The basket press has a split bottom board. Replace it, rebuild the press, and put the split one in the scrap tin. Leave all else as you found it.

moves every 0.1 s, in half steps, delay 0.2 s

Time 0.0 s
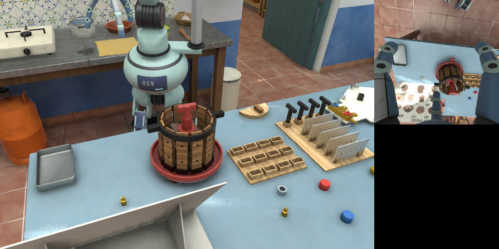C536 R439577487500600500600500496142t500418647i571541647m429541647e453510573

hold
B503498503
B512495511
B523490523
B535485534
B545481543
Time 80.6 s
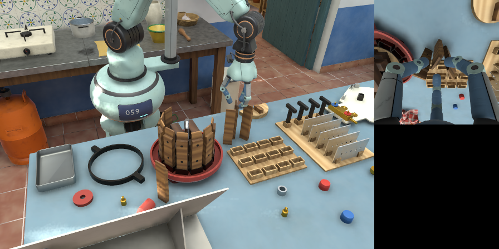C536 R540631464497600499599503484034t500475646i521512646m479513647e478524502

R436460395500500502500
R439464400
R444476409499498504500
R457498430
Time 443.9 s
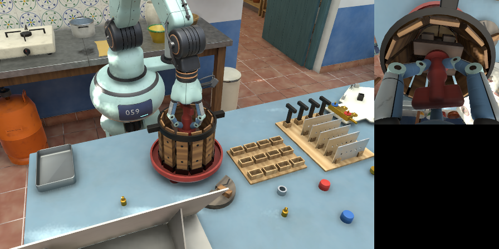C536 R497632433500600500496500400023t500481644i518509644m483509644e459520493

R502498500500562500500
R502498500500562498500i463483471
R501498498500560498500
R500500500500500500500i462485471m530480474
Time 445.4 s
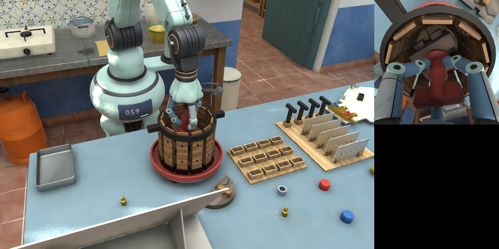C536 R497632433500600500437500422026t500479644i521508646m484511645e459520494

Rt500483502i513511501m482508502
Rt500491501m489505501
Ri502502501
hold
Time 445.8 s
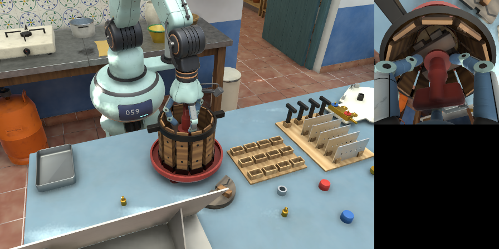C536 R497632433500600500437500423062t500460646i534519646m467519646e459520494

R500484500
R500458500
R500434500
R500416500t500501500i499500500m501500500
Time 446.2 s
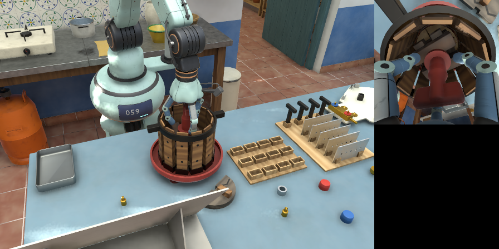C536 R497631433500600500437500423068t500458646i536521647m464521646e459519494

R505406495t500512500i489494500m510494500
R511404485
R527438460502500500500t500511500m510494500
R549496425t500505499i493496498m507496499
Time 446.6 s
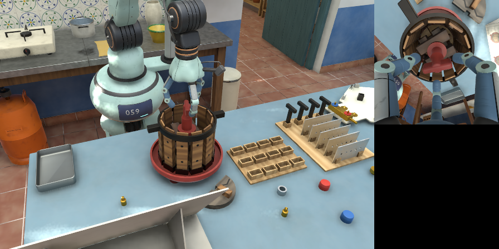C536 R497614433500600500437500423064t500460646i535520647m465520646e455516500

R564542403502500500500t500515494i480489491m519489492
R567564400t500505499i493496498m506497498
R562574405t500510497i487493495m512493495
R558578411500498498500t500492504i511506505m491505505
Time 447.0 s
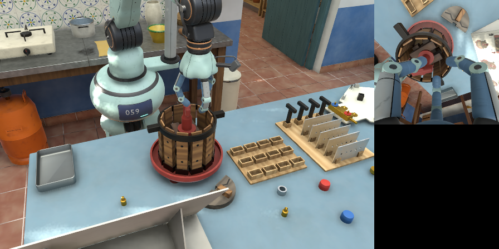C536 R507609419501600501437501423036t500473645i522512645m478513645e462523489

R550592423i510506504m491505504
R542610438500500498500
R527618460500500498500
R513620480
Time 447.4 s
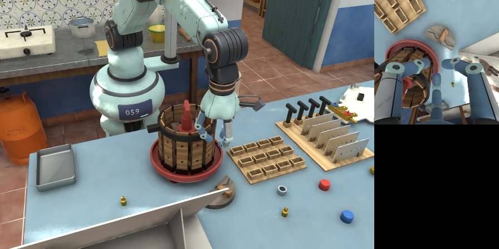C536 R519626400501600502437502422032t500475646i520512645m480512645e474544471

R504602493
R501578498500500498500
R500546500
hold
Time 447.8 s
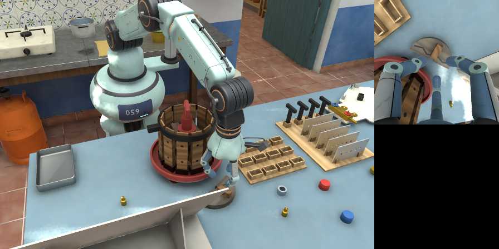C536 R523650394501600503437503422041t500471647i525514647m475514646e479560463

hold
R500502500
R500518500
R500532500500498500500
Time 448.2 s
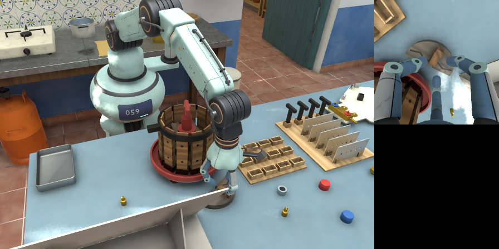C536 R523656394502600503437503422042t500471647i525515647m475514646e479562462

R500538500
R500534500500498500500
R500518500
R498506500
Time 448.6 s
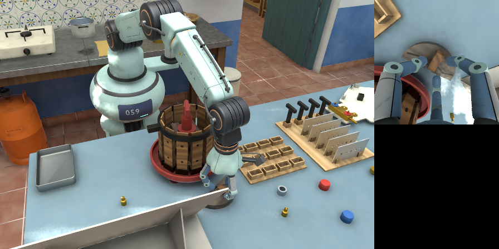C536 R523662394502600503438503422042t500471647i525515647m475514646e480565461

hold
Rt500507500i495497500m505497500
Rt500513500i490494500m510494500
Rt500513500i490494500m510494500
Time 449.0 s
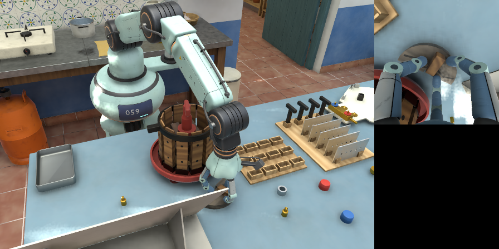C536 R523664394502600503438503421042t500471647i525515647m475514646e480566460

Rt500503500i494496500m509495500
Rt500504497i496497497m504498497
Rt500511493i489492492m512492492
Rt500519489i482488487m517488487
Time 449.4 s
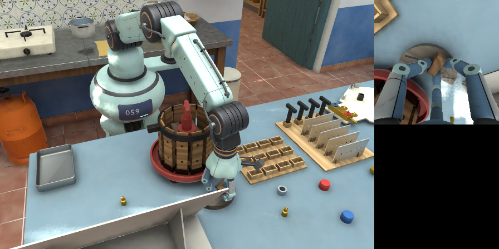C536 R523664394502600503438503421024t500480648i517511647m482511647e480566460

Ri485488489m514488489
Rt500519491i487488491m513488491
Rt500519491i492488495m508488494
Ri493488495
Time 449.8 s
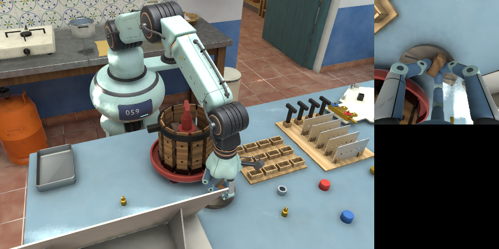C536 R523664394502600503438503421013t500481646i507510641m492510642e480566460

hold
Ri494487494m507487494
R500496500
R500478500500502500500i495486494m506486494
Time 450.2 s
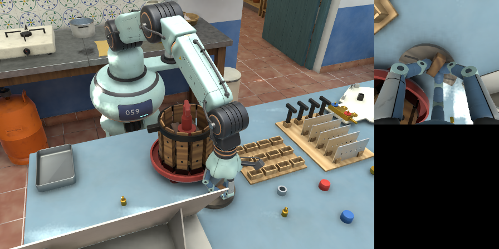C536 R523664394502600503438503421012t500481646i506509642m493509642e480566460

R496458499500508500500
R479436497500524500500
R453426494500542500500i490489492m510489492
R414440487500552500500
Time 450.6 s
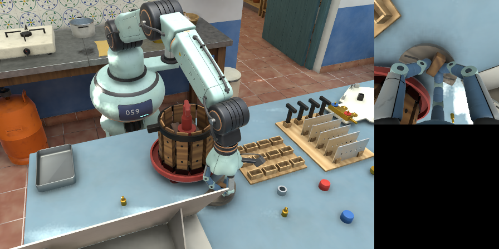C536 R522660394502600503436503423012t500481646i507509642m493509642e479563461

R383464485500554502500
R368482491500554502500
R363488498500552502500
R364490508500552502500
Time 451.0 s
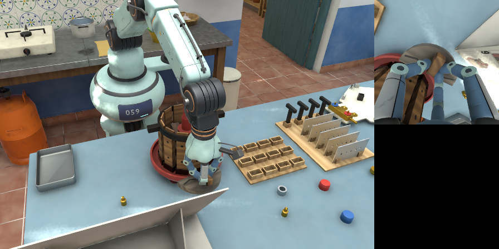C536 R505647392502600502413503450012t500481646i506509642m494509642e469551463

R366490518500550502500
R366490524500550502500
R365492529500550502500
R365492531500552502500
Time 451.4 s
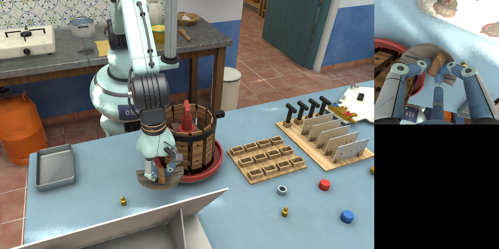C536 R475645394503600501401503488012t500481646i506509642m494509642e455540467

R367490530500552502500
R365490531500550502500
R366492532499550502500
R369492538500552500500
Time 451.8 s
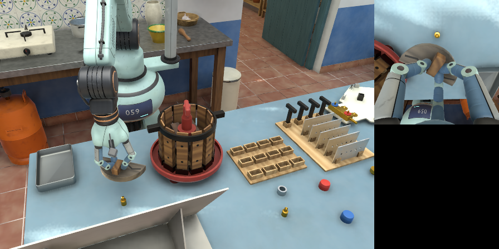C536 R450644399502600500402502522012t500481646i506509642m494509642e442531472

R371490546500552500500
R376492557500550502500
R383498565500552502500
R397518564500556500500
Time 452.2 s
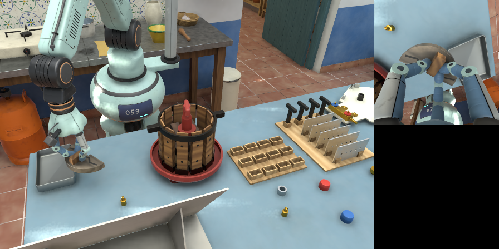C536 R417642409502600498421503561012t500481646i506509642m494509642e431527478

R416542553500554500500
R450552531500542500500
R481548513500528500500
R495530503500514502500
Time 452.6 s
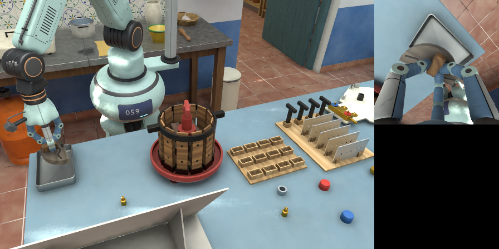C536 R395645422502600497452504588012t500481646i506509642m494509642e422525482

hold
hold
hold
R507508502498500499500
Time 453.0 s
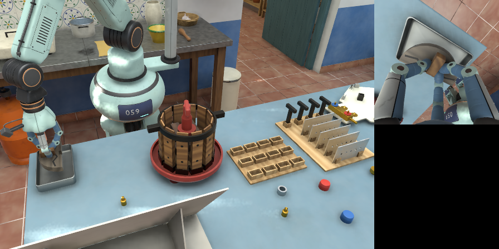C536 R392652424501600497464504593012t500481646i506509642m494509642e420527479

R510516506497500497500
R507522504
R502526500
R502528500
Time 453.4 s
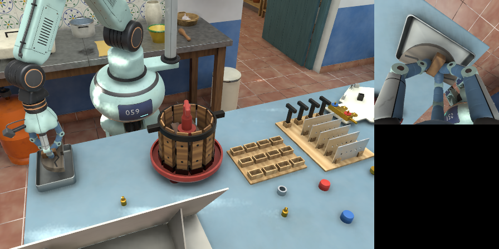C536 R393654424502600496464505593012t500481646i506509642m494509642e420527479

R500528500
R500526500
R500524500
R500514500
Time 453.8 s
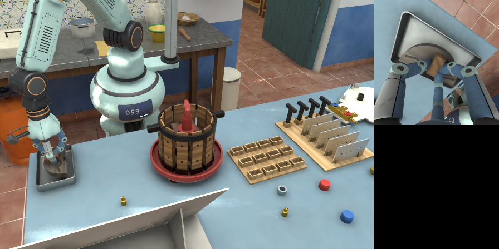C536 R394660424503600495464505593012t500481646i506509642m494509642e418530476

hold
hold
hold
hold
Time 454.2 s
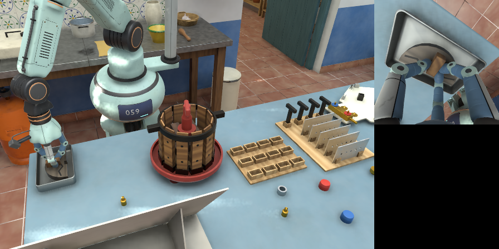C536 R394663424503600495464505593012t500481646i506509642m494509642e418532474

hold
R500502500
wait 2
Rt500510496i495494496m505494496
Rt500501500i499500500m501500500
Rt500498500i502501500m498501500
Rt500496499i504502500m496502500
Rt500492499i511504501m489504501
Rt500491499i515505503m485505503
Rt500495501i513503504m487503504
hold
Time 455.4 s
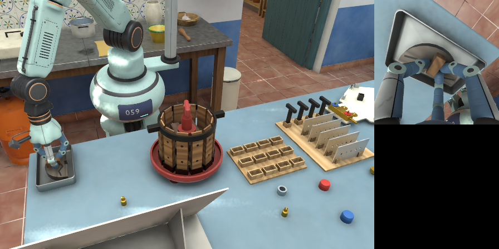C536 R394663424503600495464505593018t500478646i508511642m491511642e418532474

R500486500t500501501i504500502
R500462500t500501500i503500501m497500501
R501432506
R506404515
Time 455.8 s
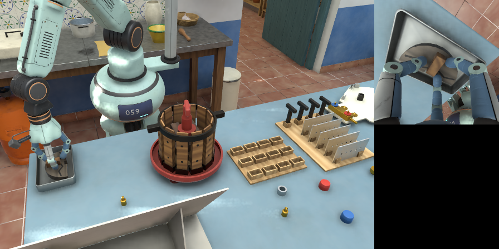C536 R394662424503600495464505593039t500471647i522514646m478514646e418531474

R510386530
R514382548
R519388557
R520396563
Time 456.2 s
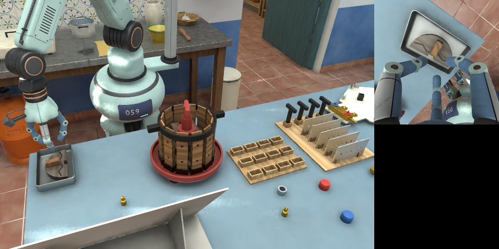C536 R395643428502600495464506593040t500472647i524514646m476514647e423521487

R519414557
R513438542
R508462525
hold
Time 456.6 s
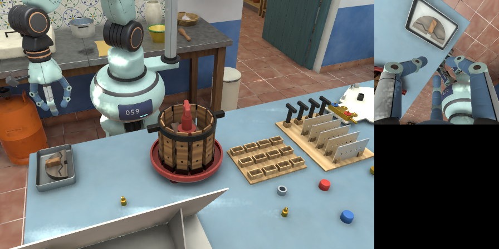C536 R399621440502600494464506593040t500472647i524514646m476514647e432511508

hold
hold
R500500500
hold
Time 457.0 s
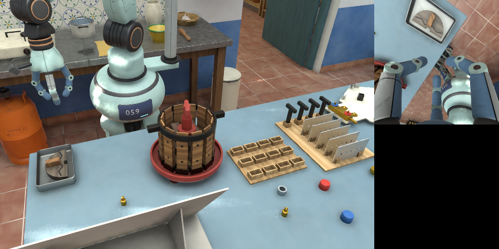C536 R400616443502600495464505593040t500472647i524514646m476514647e434510512

hold
hold
hold
hold
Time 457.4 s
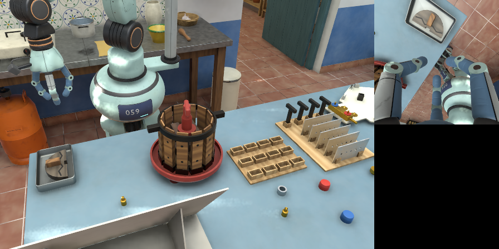C536 R400616443503600495464505593040t500472647i524514646m476514647e434510512

hold
hold
hold
hold
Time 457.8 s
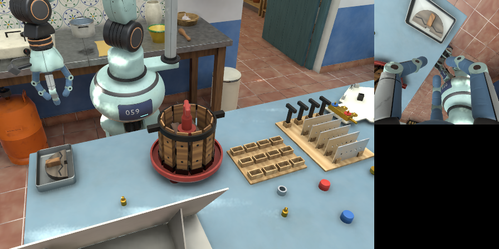C536 R400616443503600495464505593040t500472647i524514646m476514647e434510512

done
